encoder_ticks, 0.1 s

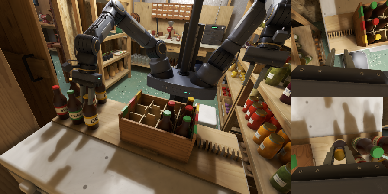R joints 26 42 29 75 -46 57 14, 612 -324 166, 26 0 -97, -1 -100 0, 26. L joints -13 -2 -13 110 -17 53 -12, 422 268 296, 33 -9 -94, -27 -96 0, 23. Torso joints 581. Base. Camera 979 64 500, -80 -28 -53, -36 93 5
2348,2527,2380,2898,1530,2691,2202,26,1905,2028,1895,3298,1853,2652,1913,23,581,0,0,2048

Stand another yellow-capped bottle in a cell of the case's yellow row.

2341,2499,2390,2889,1549,2725,2192,0,1905,2027,1895,3300,1853,2651,1913,23,581,0,0,2048
